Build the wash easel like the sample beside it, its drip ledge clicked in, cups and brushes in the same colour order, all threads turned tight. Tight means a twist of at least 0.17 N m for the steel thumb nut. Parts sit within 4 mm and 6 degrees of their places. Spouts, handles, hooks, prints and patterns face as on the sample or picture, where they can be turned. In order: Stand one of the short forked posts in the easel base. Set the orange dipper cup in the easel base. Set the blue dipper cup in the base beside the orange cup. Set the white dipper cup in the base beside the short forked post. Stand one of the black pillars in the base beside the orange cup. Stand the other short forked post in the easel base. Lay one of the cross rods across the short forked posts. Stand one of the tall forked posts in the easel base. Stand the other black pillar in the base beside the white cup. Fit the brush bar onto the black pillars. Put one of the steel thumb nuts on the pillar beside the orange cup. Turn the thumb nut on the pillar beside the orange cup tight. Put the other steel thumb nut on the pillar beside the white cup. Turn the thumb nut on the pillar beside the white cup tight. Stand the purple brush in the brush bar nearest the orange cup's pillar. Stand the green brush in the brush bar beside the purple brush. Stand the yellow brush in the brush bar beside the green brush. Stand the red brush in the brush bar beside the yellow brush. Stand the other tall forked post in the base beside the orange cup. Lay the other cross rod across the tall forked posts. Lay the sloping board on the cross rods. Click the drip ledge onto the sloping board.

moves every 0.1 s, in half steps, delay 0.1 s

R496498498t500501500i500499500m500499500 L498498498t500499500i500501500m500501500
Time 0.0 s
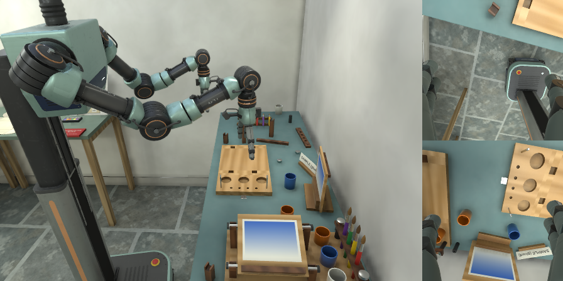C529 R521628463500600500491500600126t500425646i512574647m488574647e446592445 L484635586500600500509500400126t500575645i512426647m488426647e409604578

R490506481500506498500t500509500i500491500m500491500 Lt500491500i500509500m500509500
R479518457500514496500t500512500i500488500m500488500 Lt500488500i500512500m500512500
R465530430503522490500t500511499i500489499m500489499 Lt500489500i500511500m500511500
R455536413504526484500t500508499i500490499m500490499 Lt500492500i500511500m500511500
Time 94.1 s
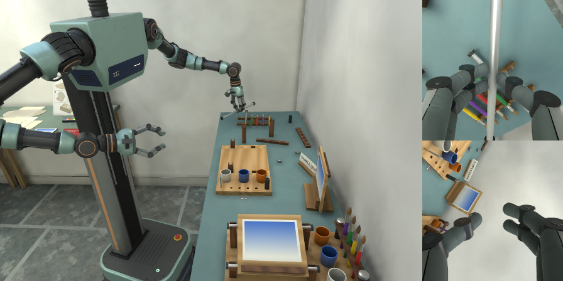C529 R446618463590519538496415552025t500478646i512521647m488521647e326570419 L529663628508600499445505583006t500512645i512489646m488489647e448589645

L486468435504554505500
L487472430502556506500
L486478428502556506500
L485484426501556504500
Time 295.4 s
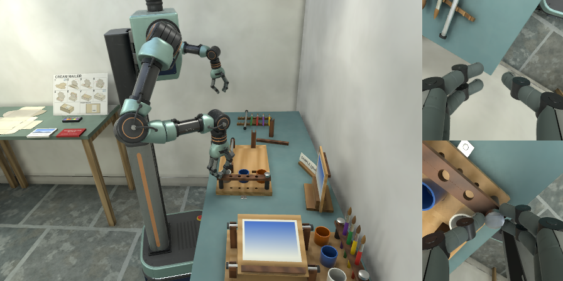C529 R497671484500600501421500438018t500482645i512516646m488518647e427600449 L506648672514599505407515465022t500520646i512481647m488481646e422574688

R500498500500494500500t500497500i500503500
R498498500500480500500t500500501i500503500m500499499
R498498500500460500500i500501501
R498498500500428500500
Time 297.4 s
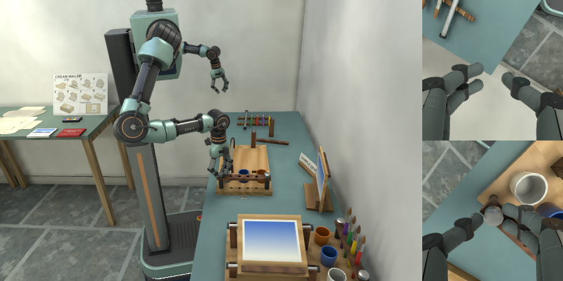C529 R497671483500600500566501575022t500480644i512520647m488519646e427599449 L506648672514599505407515465022t500520646i512481647m488481646e422574688

R500500498500380500500t500499501i500501500m500502501
R500500498500380500500i500502500
R500498500500380500500
R500498500500380500500
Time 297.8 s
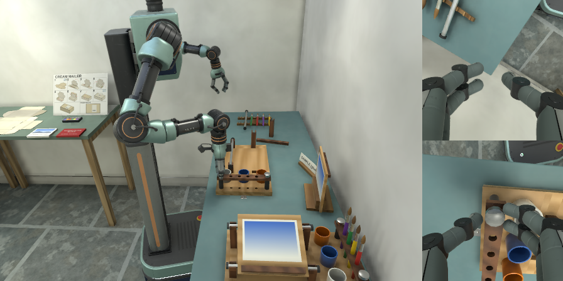C529 R497671483500600499489501599025t500479645i512521647m488521647e427599449 L506648672514599505407515465022t500520646i512481647m488481646e422574688

R502498500500378500500t500499500
R502500500500382500500
R500500500500380500500t500499500
R498500500500380500500
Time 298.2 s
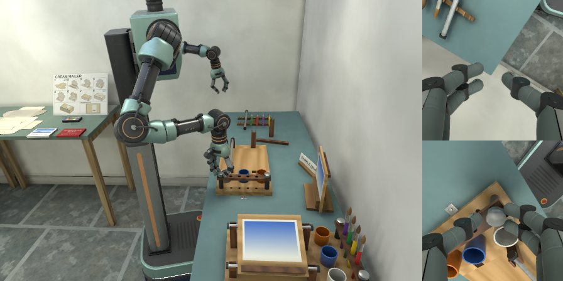C529 R498671483500600500418501558026t500478645i512522647m488521647e427600449 L506648672514599505407515465022t500520646i512481647m488481646e422574688

R498498502500378500500t500499500
R498498502500380500500
R500498500500414500500
R500500500500458500500
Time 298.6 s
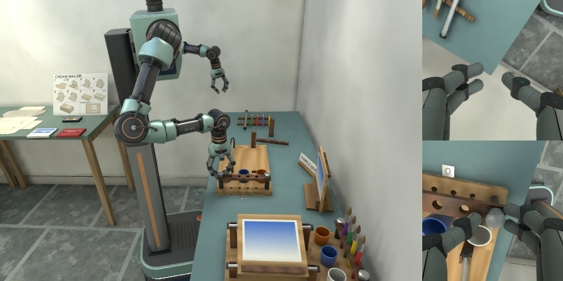C529 R497671484500600500402500478027t500477645i512522647m488521647e427600449 L506648672514599505407515465022t500520646i512481647m488481646e422574688

hold
hold
R498498498500502500500t500501501i500498500m500498500
R498498498500506500500t500503499i500497499m500497499
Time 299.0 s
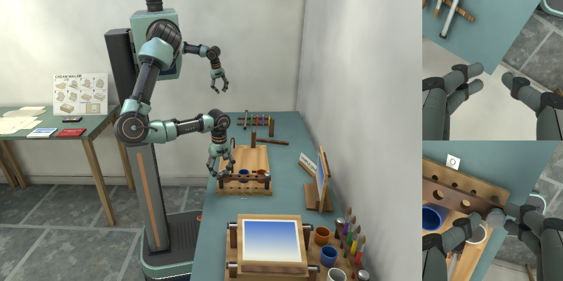C529 R498671484500600500405500469027t500477645i512522647m488521647e427600450 L506648672514599505407515465022t500520646i512481647m488481646e422574688

R498500498500520500500t500514495i500489496m500488496
R498500500500540500500t500524489i500481492m500480492
R500500498500570500500t500527485i500478490m500476489
R500498498500596500500t500520490i500485494m500480492
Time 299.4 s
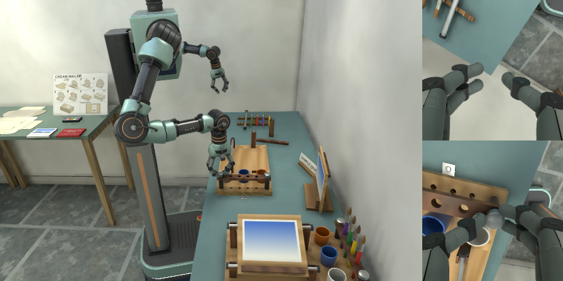C529 R497671484500600500401500483015t500484643i512515645m488518646e427600450 L506648672514599505407515465022t500520646i512481647m488481646e422574688

R500498500500612500500t500515493i500488496m500483494
R500496500500612498500t500517492i500487495m500481493
R500498500500616498500t500520491i500484494m500479492
R500498500500614498500t500519491m500480492
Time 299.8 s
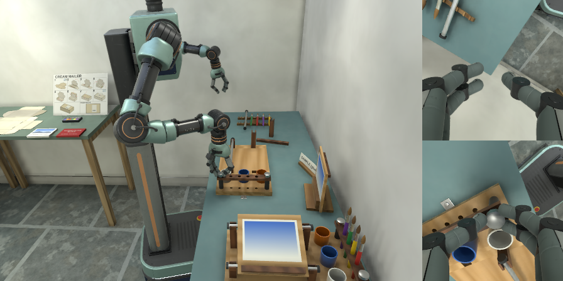C529 R497671483500600500421500561014t500485643i512515645m488518646e427600449 L506648672514599505407515465022t500520646i512481647m488481646e422574688

R502498500500612500500i500485494
R502498500500614500500t500518492i500486495m500481493
R502498500500614498500
R502498500500616498500t500517492i500487495m500483493
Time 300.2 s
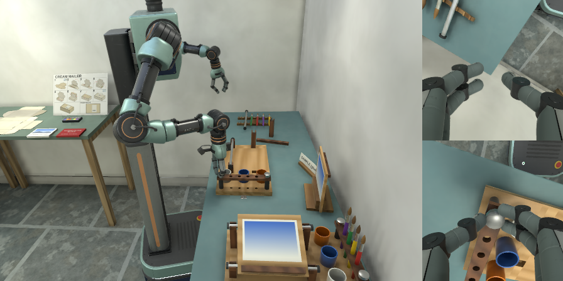C529 R496671483499600500487500599014t500484643i512514645m488517646e427599449 L506648672514599505407515465022t500520646i512481647m488481646e422574688

R504498499500614500500t500516493i500488496m500484494
R504498499500616500500t500515493i500489496
R504498499498614500500t500515494i500490496m500485494
R504498499498608498500t500514494
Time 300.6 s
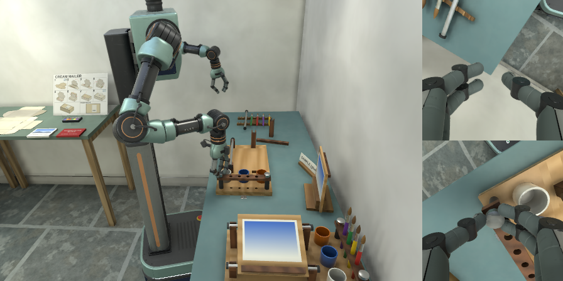C529 R496671483499600500562500578014t500484643i512514645m488517646e427599448 L506648673514599505407515465022t500520646i512481647m488481646e422574688

R504498499500570498500i500491497m500486495
Rt500514494i500492497m500487495
Rt500513495i500493498
R505498495498502500500m500488496
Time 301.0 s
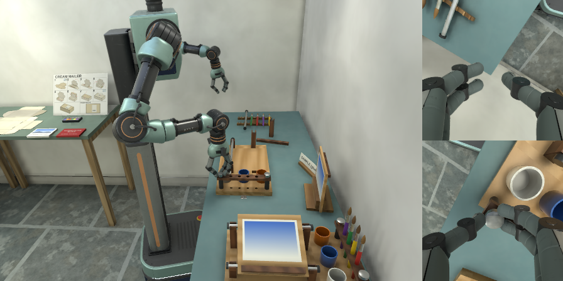C529 R496671484499600500588500548015t500483644i512514645m488517646e426599449 L506648673514599505407515465022t500520646i512481647m488481646e422574688

hold
Rt500512495i500493497m500489496
Rt500509496i500495498m500492497
R503498496500498498500t500503499i500498499m500497499
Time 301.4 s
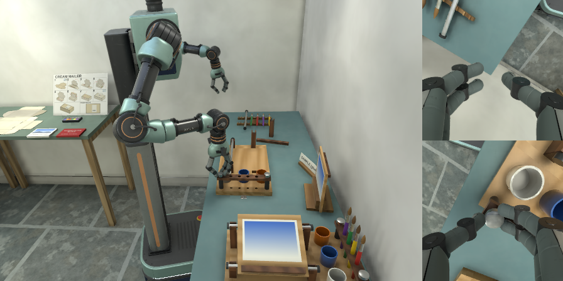C529 R496671484499600500588501547015t500483644i512514645m488517646e426599449 L506648673514599505407515465022t500520646i512481647m488481646e422574688

R503498496500494498500t500499500i500501500m500501500
R503500494500480500500t500498500i500502500m500502500
R503500494500464500500t500498500i500503500m500502500
R503500494500452500500
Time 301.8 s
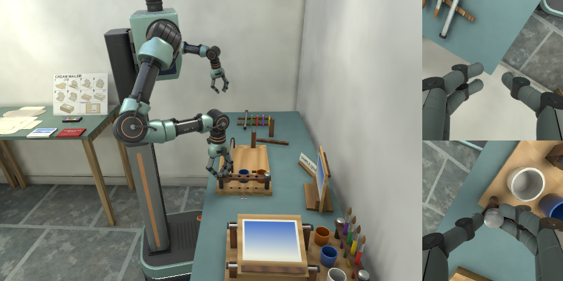C529 R496671484499600500583500555019t500481644i512516646m488519646e426599449 L506648672514599505407515465022t500520646i512481647m488481646e422574688

R503498496500448500500
R501500496500464500500
R500500498500484498500t500501500
hold
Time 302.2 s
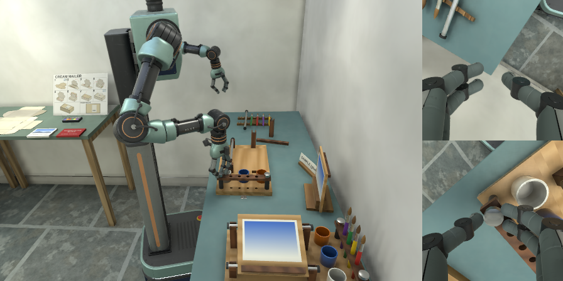C529 R497671483499600500565500576022t500480644i512518646m488520646e427599448 L506648672514599505407515465022t500520646i512481647m488481646e422574688

hold
Rt500502501i500502501m500497500
Rt500503501m500496500
Rt500498501
Rm500496500
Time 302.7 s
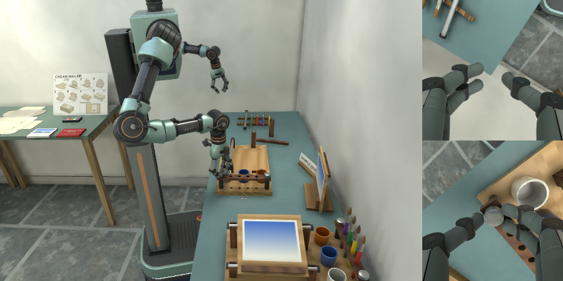C529 R497671483500600500564500577020t500481645i512519646m488518646e427599448 L506648672514599505407515465022t500520646i512481647m488481646e422574688

Rm500496500
Rm500496500
Rt500507498i500496499m500496499
Rt500520492i500486495m500487494
Rt500529485i500478491m500479490
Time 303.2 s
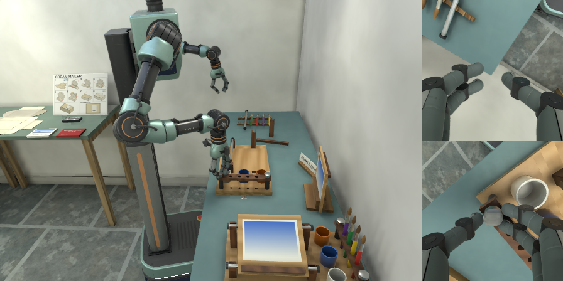C529 R497671483500600500564500577018t500481645i512518646m488514647e427599448 L506648672514599505407515465022t500520646i512481647m488481646e422574688

Rt500522489i500483493m500483492
Rt500522490m500483493
Rt500521490i500482493
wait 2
R498498502500530500500
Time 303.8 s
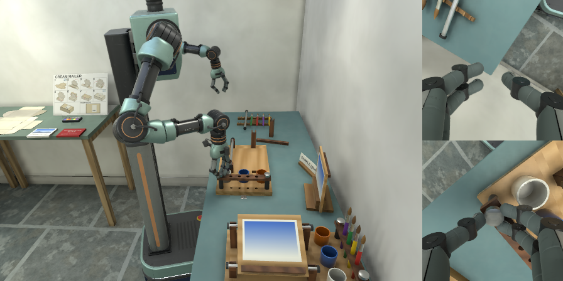C529 R497671483500600500564500577014t500484644i512517646m488512646e427599448 L506648672514599505407515465022t500520646i512481647m488481646e422574688

R498496502500558500500
R498498502500574500500t500523489i500482493m500482492
R498498502500574500500t500526486i500480491m500479490
R498498502500566500500t500529484i500477490m500477488
